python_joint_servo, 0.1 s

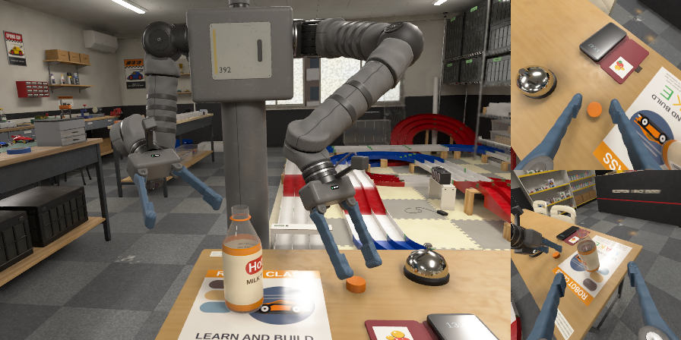R joints 4 5 -3 112 -163 76 -55, 578 -115 844, 68 54 -50, 62 -78 0, 124. L joints 81 23 -121 86 -158 78 95, 637 193 749, 50 29 -82, 50 -86 0, 56. Camera 1216 2 1049, -98 2 -21, 3 100 -3
right.servo_j([0.067, 0.086, -0.045, 1.954, -2.850, 1.320, -0.958])
right.gripper.move(0.124)
left.servo_j([1.418, 0.402, -2.116, 1.501, -2.751, 1.357, 1.666])
left.gripper.move(0.056)

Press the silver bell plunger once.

right.servo_j([0.067, 0.086, -0.045, 1.954, -2.851, 1.320, -0.958])
left.servo_j([1.504, 0.515, -2.133, 1.657, -2.772, 1.297, 1.578])
